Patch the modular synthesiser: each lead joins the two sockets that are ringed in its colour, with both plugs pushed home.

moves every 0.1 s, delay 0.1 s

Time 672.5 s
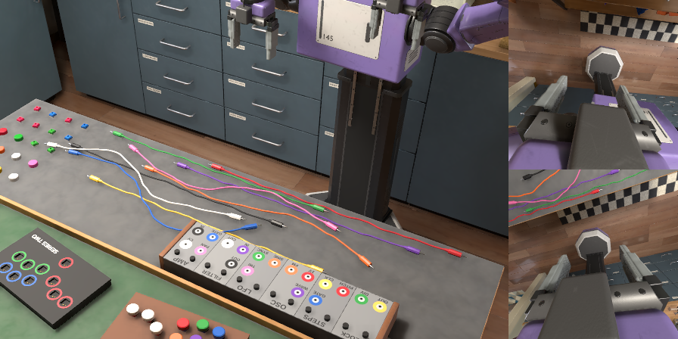C538 R497670575500600499417501556094e480620657 L580663573500600500417500556094e659637563

hold
B500500498
B501500492
B502500484
B504500474
R498500500 L498500500 B505500466
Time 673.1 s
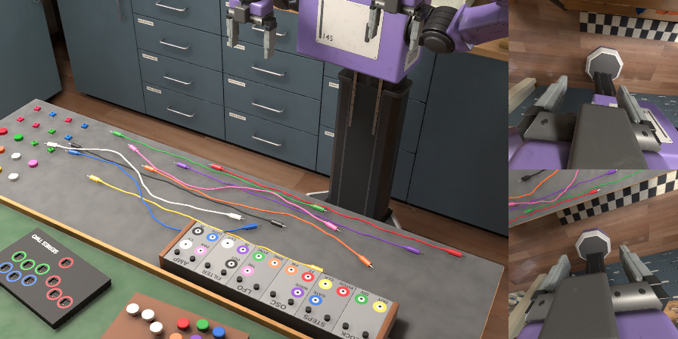C538 R495670576500600499419501558094e480619659 L579663573500600500418500558094e656637561

R498500501 B506500458
B507500452
B508500445
B509499438
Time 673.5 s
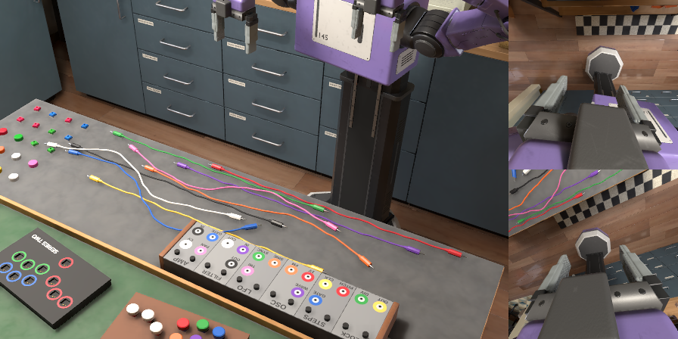C538 R484670584500600499426501567094e478619668 L567663572500600500425500567094e643637551

B509499432
B510499427
R499500501 L499500501 B511499423
B512499419
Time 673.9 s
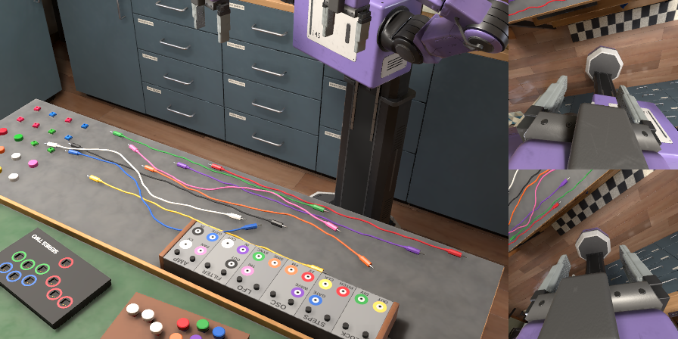C538 R468670601500600499440501580094e479619685 L548663573500600500439500579094e618637539

B512499416
B512499414
R500500501 B512499412
B513499412
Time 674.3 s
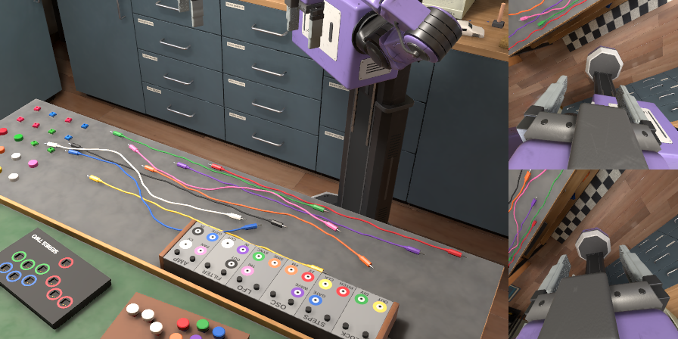C538 R454670626500600499460501592094e483619705 L524663580500600500460500592094e584637530

B513499412
B512499413
B512499415
B512499418
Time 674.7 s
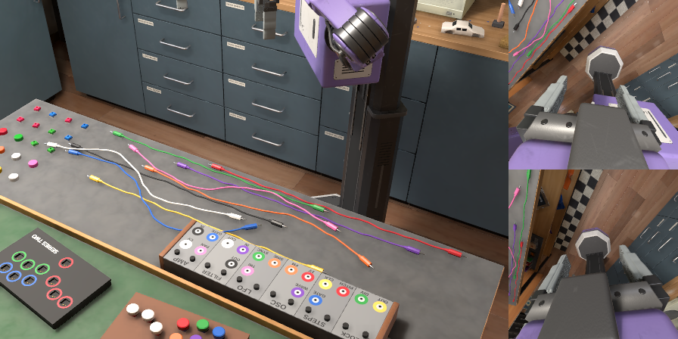C538 R445670655500600499484501599094e493620724 L501663593500600500484500599094e548637529

B511499422
B510499426
B510499431
B509499436
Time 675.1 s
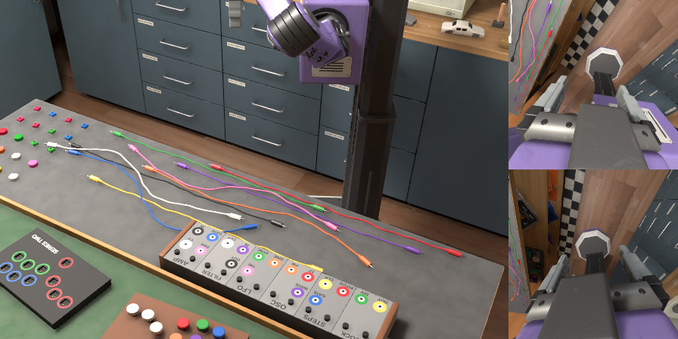C538 R444670683500600499507501600094e506620739 L485663610500600500507500600094e515637537

B508499442
B507499449
R501500499 B506499457
B505499465
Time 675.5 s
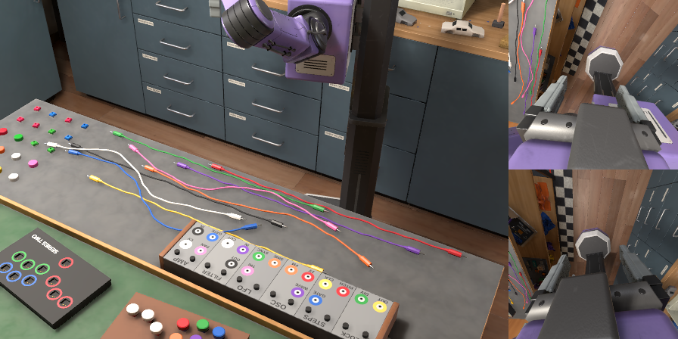C538 R447670703500600499524501597094e518620748 L475663624500600500523500597094e492637547

B504500473
B503500481
R500500499 B502500489
R500499498 L501500498 B501500497
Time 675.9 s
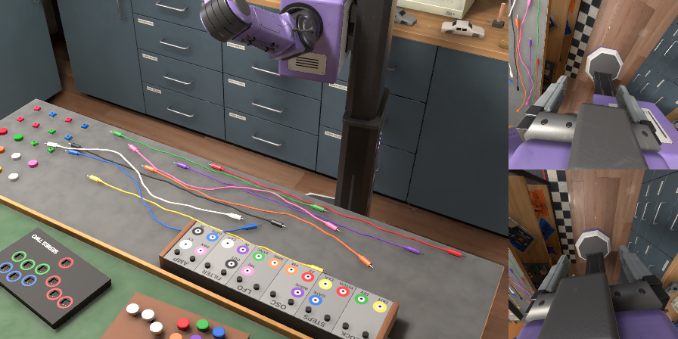C538 R449670713500600499532501595094e524620751 L471663632500600500531500595094e482637554

B501500505
B503500514
B506500522
B509500531
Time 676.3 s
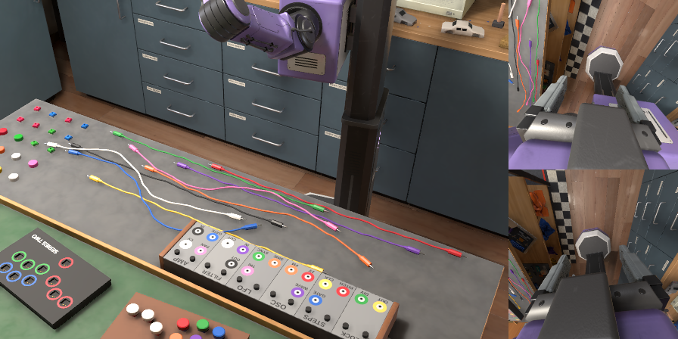C538 R449670712500600499531501595094e523619751 L471663631500600500531500595094e482637553

R498501500 B511500538
B514500545
R499500499 L500500499 B515500552
B517501559
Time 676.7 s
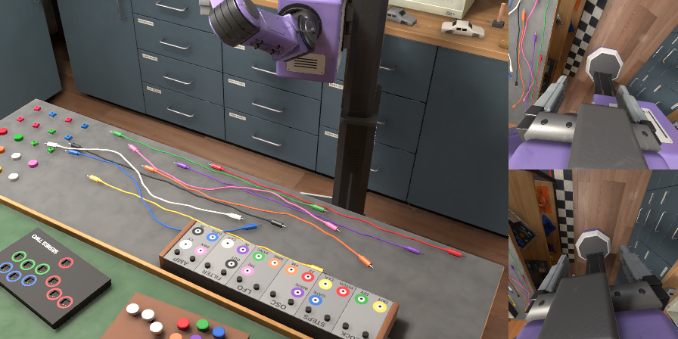C538 R439670702500600499522501598094e509620748 L469663624500600500521500598094e489637547

B519501565
R500500498 B521501569
B522501574
B523501580
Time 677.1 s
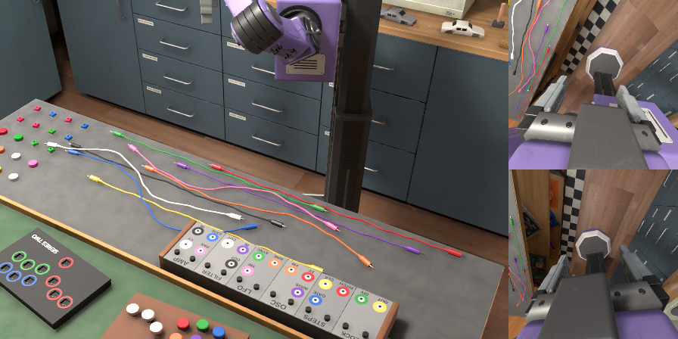C538 R426670682500600499504501600094e486620740 L469663611500600500504500600094e501637539

L501500499 B524502585
B525502588
B526502590
B526502590
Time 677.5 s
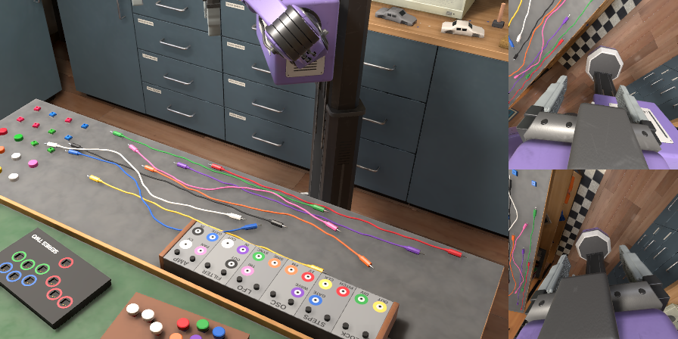C538 R413670653500600499481501598094e459620723 L472663594500600500481500598094e520638531

B526502592
B527503592
B527503591
B526503589
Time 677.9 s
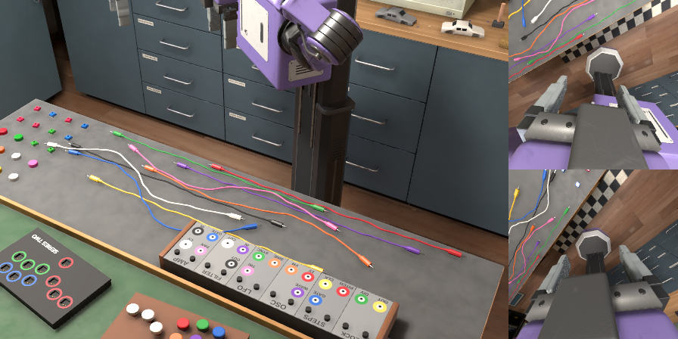C538 R408670620500600499457501590094e435620699 L480663577500600500457500590094e542638528

B525503586
B525502583
B525502578
B524502574
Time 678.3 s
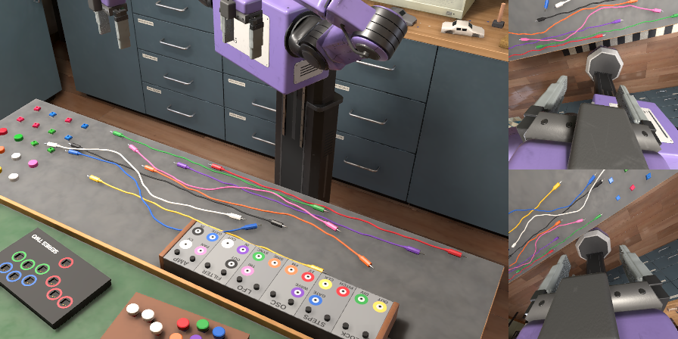C538 R412669588500600499436501577094e418620669 L492662564500600500436500577094e565638530

L499506486 B522502571
B520502565
B518501559
B515501553
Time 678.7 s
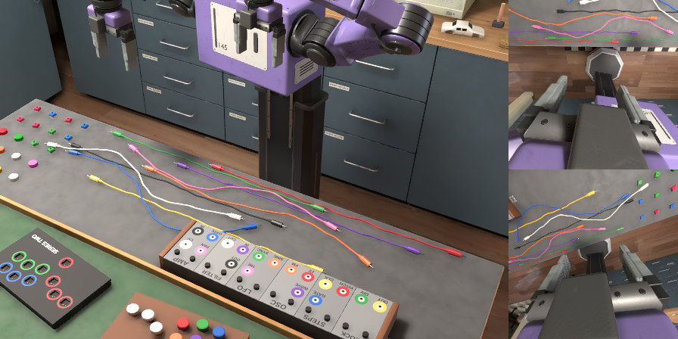C538 R418671559501600500422501562094e411620639 L501663552501600501422500562094e583641535

B514501550
L489500501 B512501543
R474509496 B510501532
B508501523
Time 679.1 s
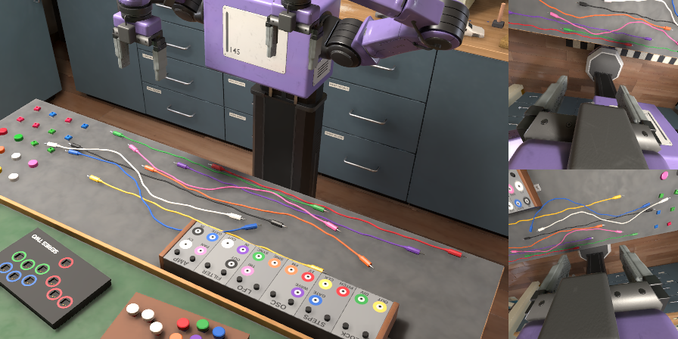C538 R435667543498600499414499551094e407621621 L519662548498600500414498550094e590638541

R491501501 B505501515
R508496502 L507499502 B501501508
hold
hold
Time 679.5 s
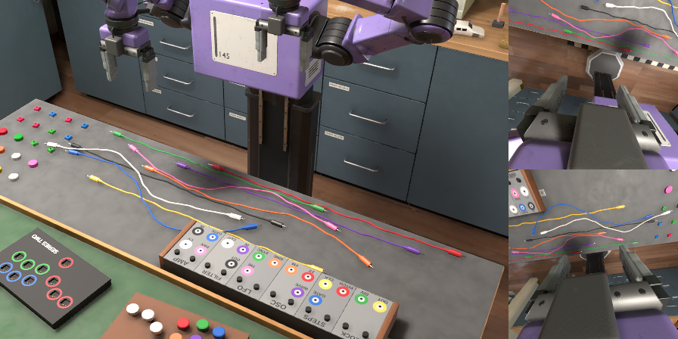C538 R432670537501600499411501546094e407621613 L515663546500600500411500546094e593637542

hold
hold
hold
hold
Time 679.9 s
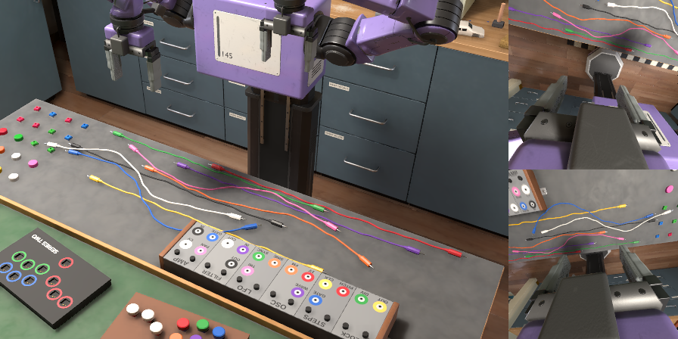C538 R432670537501600499411501546094e407621614 L515663546500600500411500546094e593638543

hold
hold
hold
R490503505494501499500 L497502499 B500500500
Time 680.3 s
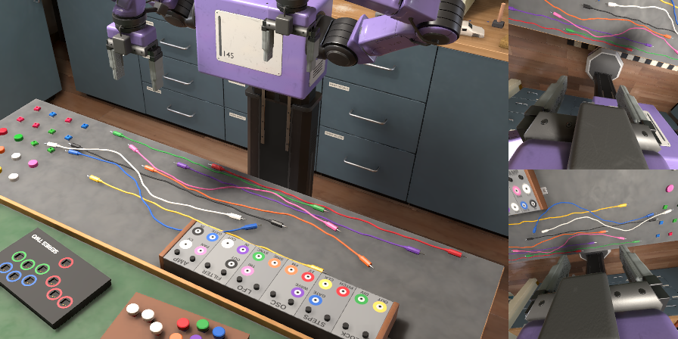C538 R433669537500600499411500546094e407621614 L517663546500600500411500546094e593638543

R485504512487503499500
R475505523482504499500
R466506532480504498500
R459507538480504498500
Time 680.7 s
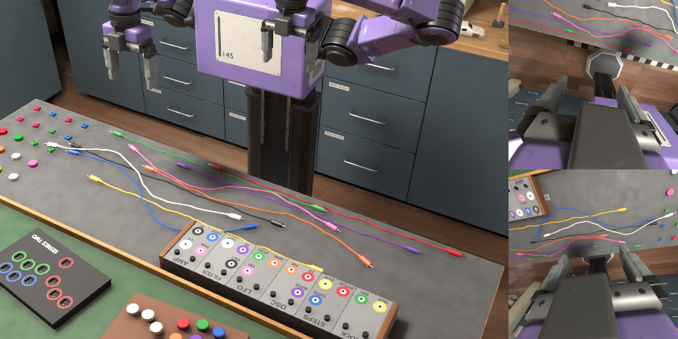C538 R429670540501599489412506548094e400622622 L517663546500600500411500546094e594638543

R457509541480503498500
R457509541480503499500e455554585 L498501498
R458509541480503500500e459571581
R457508541480504501500e466585576
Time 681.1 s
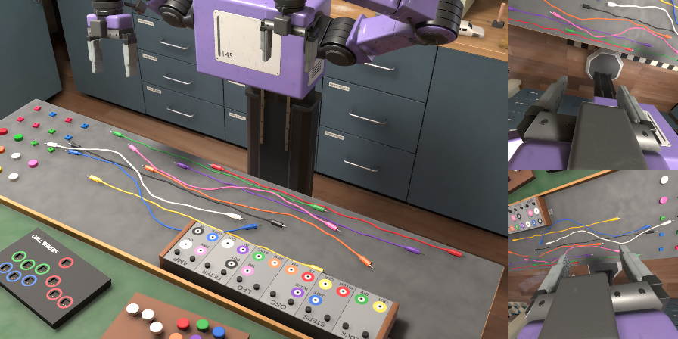C538 R416672553502594466415519548094e385631646 L516663546500600500411500546094e594638543

R456509541480505501500e479592572
R455509541481506502500
R455509541482507504500
R455508541486510506500
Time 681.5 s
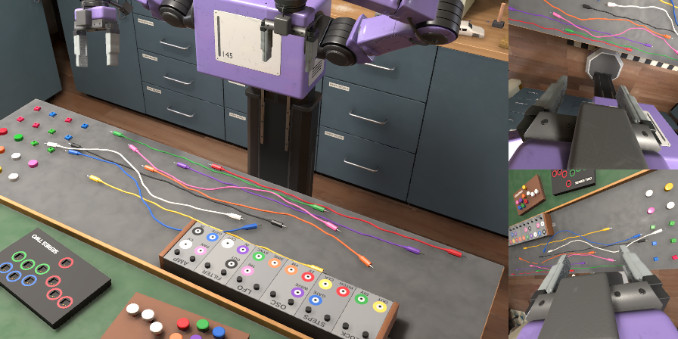C538 R402675567500584445417530546094e375658668 L516663546500600500411500546094e594638543

R456508541491512508500e520575542
R455508541499514508500e520554530
R455508541506515508500
R460507537511514506500
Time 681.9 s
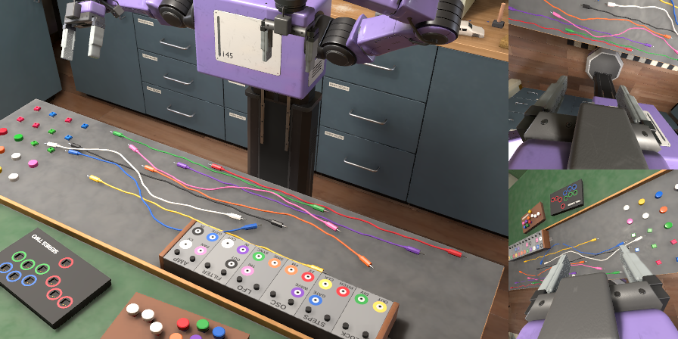C538 R388677581487575435420531551094e379682682 L517663546500600500411500546094e593638543

R465506532512512504500
R469505528512510502500e509498515
R472505526511508501500e514487524
R474505524511507501500e517476529
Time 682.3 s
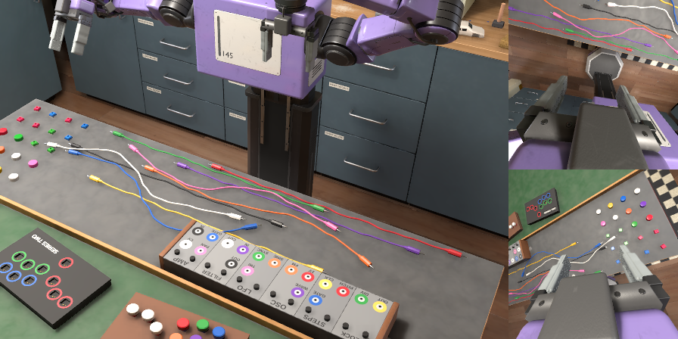C538 R377678592474580446426520565094e382685685 L517663546500600500411500546094e594638543

R476505523510507501500e520471531
R476504522510507501500e522469530 Le505499506
R474504524511508500500e525463529 Le505499506
R471504526513509500500e528455528
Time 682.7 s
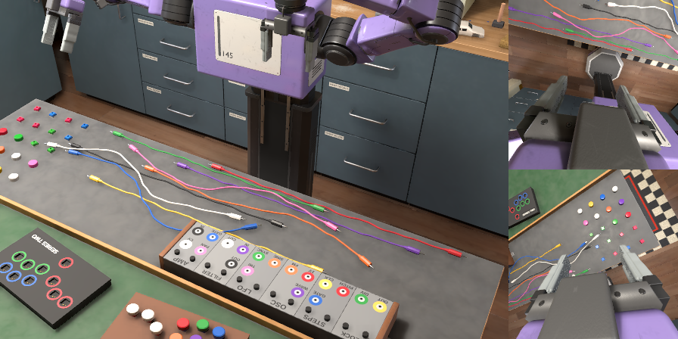C538 R368680601470585457432512572094e386676693 L517663546500600500411500546094e593638543

R472504527512508500500e532453527
R475503524510506501500e535454525
R482502517e532465521
R489501509503502501500e526478517
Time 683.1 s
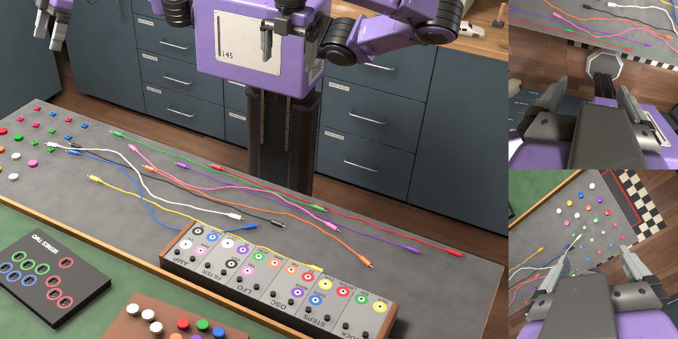C538 R360681609467590471439503579094e392662698 L516663546500600500411500546094e593638543

Re519489513
R497501499
hold
hold
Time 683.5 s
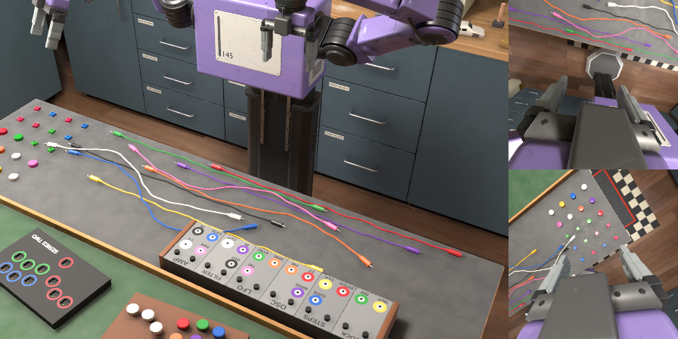C538 R357681612465590474440500580094e395657700 L517663546500600500411500546094e593638543

hold
hold
R499501497
R498501496
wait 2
